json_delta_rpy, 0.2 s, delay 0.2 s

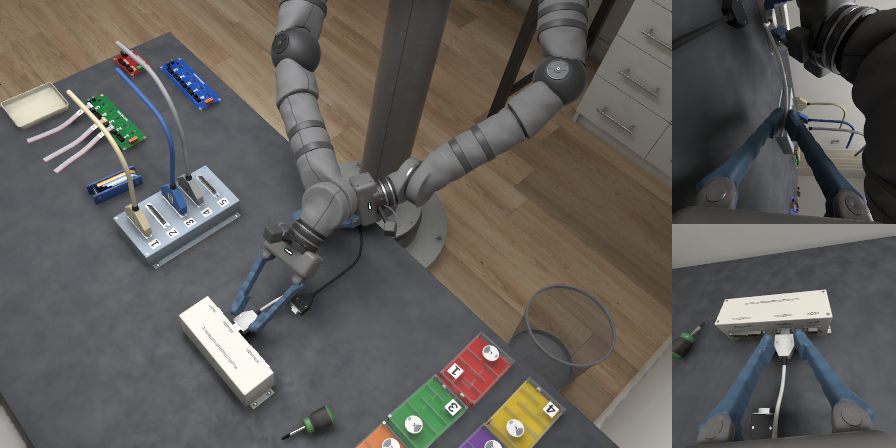R 845 -266 43, 69 -47 -55, -57 -82 0, 31. L 637 -203 57, 44 -89 -16, -21 -28 94, 2. Camera 1351 -134 1073, -58 0 -82, -11 99 8

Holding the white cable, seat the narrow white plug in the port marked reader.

{"right": {"position": {"x": -0.1, "y": -0.4, "z": 0.0}, "grip": 0.00}, "left": {"position": {"x": 0.1, "y": 0.2, "z": -0.3}, "grip": 0.00}}
